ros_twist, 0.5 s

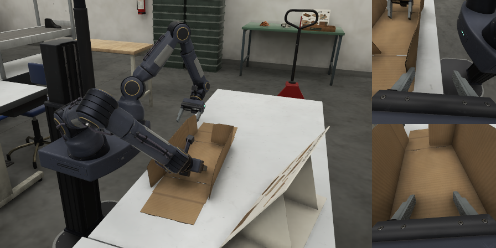R 473 -20 17, -3 82 -57, 100 4 0, 80. L 299 293 52, -1 -82 -57, -100 1 0, 80. Base. Camera 878 -1022 684, -37 83 -41, 91 41 1

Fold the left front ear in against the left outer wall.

right_twist: {linear: {x: 0.000, y: 0.000, z: 0.000}, angular: {x: 0.00, y: 0.00, z: 0.00}}
right_gripper: {position: 0.080}
left_twist: {linear: {x: 0.117, y: -0.104, z: 0.010}, angular: {x: 0.00, y: 0.00, z: 0.13}}
left_gripper: {position: 0.080}
cmd_vel: {linear: {x: 0.000, y: 0.000}, angular: {z: 0.000}}
